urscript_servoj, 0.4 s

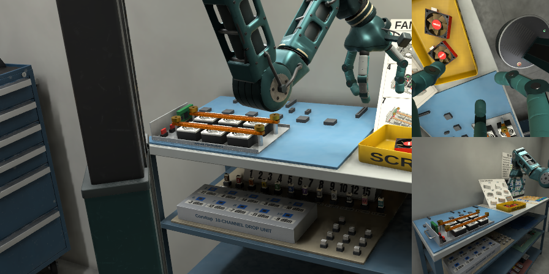R joints -35 11 121 -23 -98 -154, 409 181 1060, 0 0 -100, -100 2 0, 71, tips 0 -65 152, 29 16 153, -29 16 153. Torso joints 833. Base. Camera -17 -997 1444, 5 94 -35, 99 -10 -11
servoj([-0.6194, 0.1959, 2.1147, -0.4027, -1.7052, -2.6821])
rq_move(133)
set_thumb([0.000, -0.065, 0.152])
set_index([0.029, 0.016, 0.153])
set_middle([-0.029, 0.016, 0.153])
set_torso([0.833])
set_base([0.000, 0.000, 0.0000])

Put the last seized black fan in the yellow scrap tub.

servoj([-0.6184, 0.1976, 2.1139, -0.3995, -1.7085, -2.6856])
rq_move(132)
set_thumb([0.000, -0.066, 0.152])
set_index([0.029, 0.017, 0.153])
set_middle([-0.029, 0.017, 0.153])
set_base([0.000, 0.000, -0.0001])
